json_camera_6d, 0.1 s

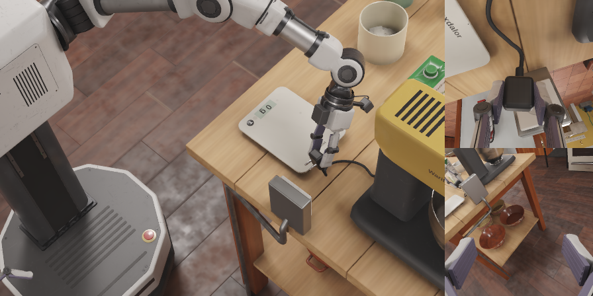R -364 297 1404, 96 9 25, -2 96 -27, 96. L 219 16 1654, -20 84 50, 48 53 -70, 35. Camera 2390, -11 -55 -83
{"right": {"position": [-0.364, 0.297, 1.404], "rotation": [0.269, -0.256, -0.929, -0.020, 0.962, -0.271], "gripper": 0.096}, "left": {"position": [0.219, 0.016, 1.654], "rotation": [0.854, -0.100, 0.510, 0.480, 0.526, -0.702], "gripper": 0.035}}

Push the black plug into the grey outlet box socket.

{"right": {"position": [-0.364, 0.297, 1.404], "rotation": [0.268, -0.256, -0.929, -0.019, 0.962, -0.271], "gripper": 0.096}, "left": {"position": [0.215, 0.037, 1.646], "rotation": [0.764, -0.140, 0.629, 0.592, 0.538, -0.600], "gripper": 0.000}}
